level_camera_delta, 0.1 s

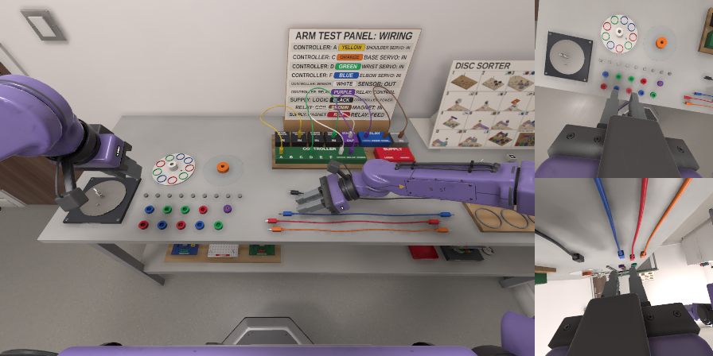R 97 538 328, -83 56 -3, 3 0 -100, 21. L -291 352 296, 0 93 37, 100 0 0, 21. Head 0 52. Camera 596, 0 78 62, 100 0 0

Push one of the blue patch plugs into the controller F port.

R489508501500500500500
